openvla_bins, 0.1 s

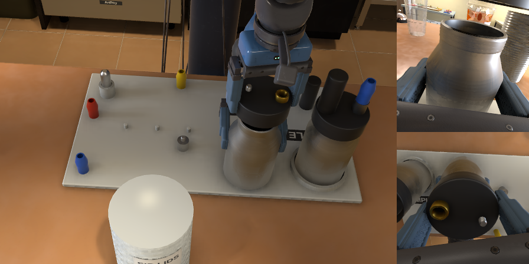R 103 -53 743, -5 64 76, -98 12 -16, 90. L 98 17 825, -4 81 -58, -100 -6 -2, 91. Camera 736, 5 -64 -76

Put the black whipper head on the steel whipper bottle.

128 129 129 128 128 128 233 128 128 128 128 128 128 219
